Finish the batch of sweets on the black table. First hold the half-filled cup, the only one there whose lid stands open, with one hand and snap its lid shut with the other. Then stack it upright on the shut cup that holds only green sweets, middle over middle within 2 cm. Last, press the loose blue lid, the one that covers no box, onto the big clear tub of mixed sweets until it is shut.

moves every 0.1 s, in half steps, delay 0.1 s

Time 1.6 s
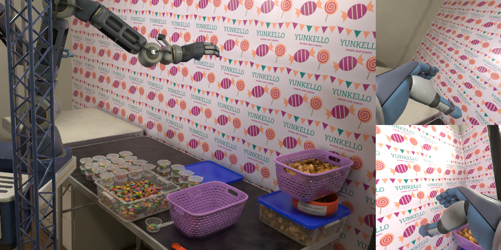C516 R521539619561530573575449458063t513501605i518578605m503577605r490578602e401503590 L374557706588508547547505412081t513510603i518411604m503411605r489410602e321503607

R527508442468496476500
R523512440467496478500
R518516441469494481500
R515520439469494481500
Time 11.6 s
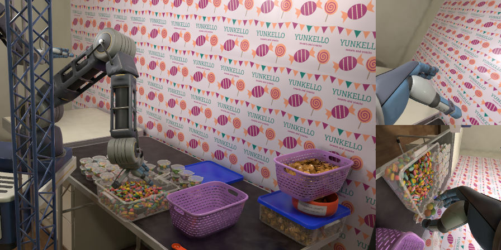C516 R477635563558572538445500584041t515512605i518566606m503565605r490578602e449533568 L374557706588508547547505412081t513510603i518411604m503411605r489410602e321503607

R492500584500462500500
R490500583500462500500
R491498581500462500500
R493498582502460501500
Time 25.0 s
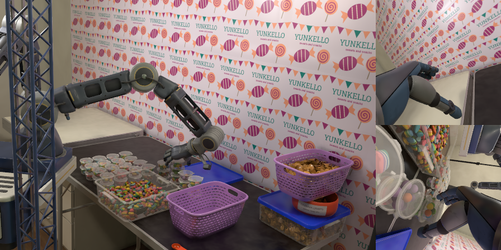C516 R500647631493572569400500490072t514497604i518582605m503582605r489587602e466562608 L374624719552575541483556419081t513511603i518411604m503411605r489410602e343529652

Rt499500500
hold
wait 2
R499494497
R499486496
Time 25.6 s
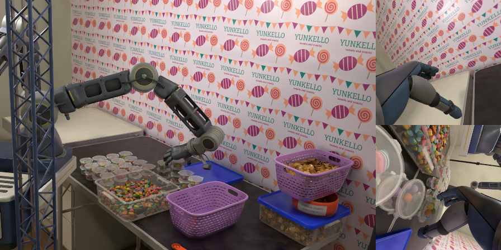C516 R500647631493572569400499490072t513497604i518582605m503582605r489582602e466562608 L374624719552575541483556419081t513511603i518411604m503411605r489410602e343529652

R500474494
R500458494
R498444499
R497436509
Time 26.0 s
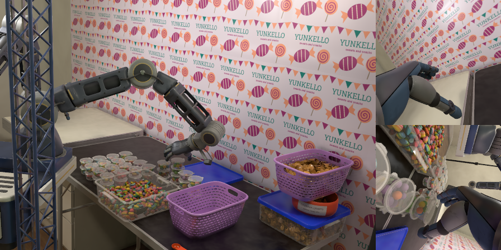C516 R501639630493572569400500490072t513497604i518582605m503582605r489582602e464557608 L374624719552575541483556419081t513511603i518411604m503411605r489410602e343529652

R497440516
R497450520
R499466516
R497482508
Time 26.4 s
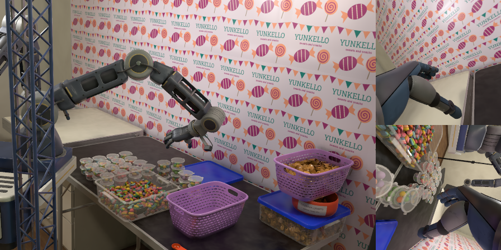C516 R500629634493572569400500490072t513497604i518582605m503582605r489582602e461551609 L374624719552575541483556419081t513511603i518411604m503411605r489410602e343529652

R497494501
R498498499
hold
Rm500499500
Rt500498500i499502500m500488499r500495500
Rt500496500i497504500m500469489r500475495
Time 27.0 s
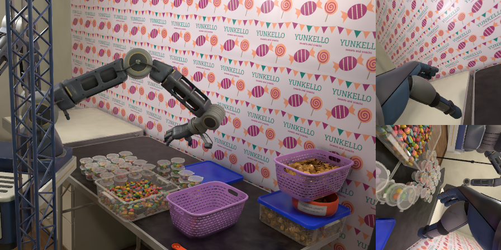C516 R500629634493572569400500490072t513497604i518582605m503582605r489582602e461550609 L374624719552575541483556419081t513511603i518411604m503411605r489410602e343529652

Rt500494499i496506499m501458469r501456477
Rt500494499i496505499m502468462r502460461
Rm502484472r501476459
hold
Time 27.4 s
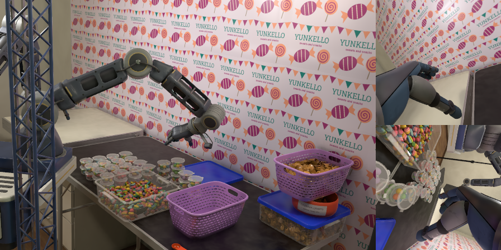C516 R500629634493572569400500490060t512491603i513588604m505539572r491537574e461550609 L374624719552575541483556419081t513511603i518411604m503411605r489410602e343529652

Rm500498494r501499489
Rm500500496
Rm500500497
R499498502499496496500t500508501i499491499r500500499
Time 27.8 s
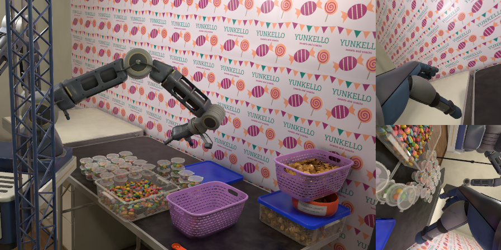C516 R500629634493572569400499490061t512489603i513589604m505536564r492534556e461550609 L374624719552575541483556419081t513511603i518411604m503411605r489410602e343529652

R502498511498492489500t500511497i500483491
R505498521493486483500t500512495i500484489
R507498528491480478500t500512488i501489488
R506498532490476473500t500512489i501490494
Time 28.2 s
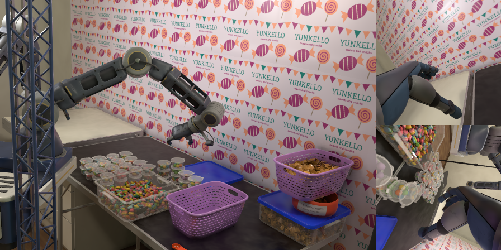C516 R501629638494575566402508482040t513502601i513571595m505537563r492534555e459549614 L374624719552575541483556419081t513511603i518411604m503411605r489410602e343529652

R507496534488476473500t501512492i501490498
R507496534488476473500t501511496i501489500
R507498534488474473500t501508498i501495500
R507498534488474475500t500504499i500496500
